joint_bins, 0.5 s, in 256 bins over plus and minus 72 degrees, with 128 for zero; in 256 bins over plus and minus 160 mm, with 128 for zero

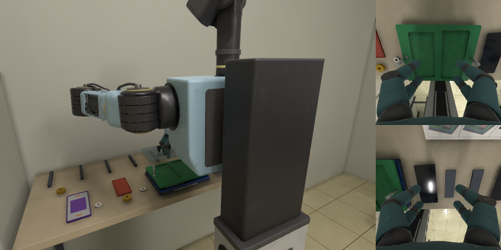R joints 81 61 -86 130 -96 90 -23, 364 -189 921, 1 0 -100, 4 -100 0, 63, tips 19 -40 131, 19 39 131, -19 39 131, -19 -39 131. L joints 89 30 -94 123 -93 86 6, 333 41 924, 0 0 -100, 4 -100 0, 65, tips 18 41 131, 19 -40 132, -19 -40 131, -19 40 131. Torso joints 681. Base. Camera -414 345 1267, 87 -42 -27, -44 -90 -1

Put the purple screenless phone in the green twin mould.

128 128 128 128 128 128 128 145 128 128 128 128 128 128 128 128 128 128 128 128 128 128 128 128 128 128 128 152 128 128 128 128 128 128 128 128 128 128 128 128 128 128 127 128
